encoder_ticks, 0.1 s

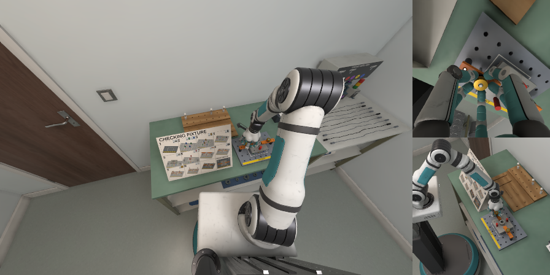R joints 11 33 116 -1 31 84, 522 -90 89, 0 -1 -100, -8 -100 1, 29, tips 0 -23 145, 21 -8 145, 13 18 146, -13 19 145, -22 -8 146. Torso joints 774. Base. Camera 16 187 861, 59 0 -81, 0 -100 0
2173,2424,3362,2040,2405,3008,29,0,-23,145,21,-8,145,13,18,146,-13,19,145,-22,-8,146,774,0,0,2048

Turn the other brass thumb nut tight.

2176,2425,3361,2050,2406,2701,33,0,-24,146,23,-8,146,14,19,146,-15,20,146,-23,-8,146,774,0,0,2048
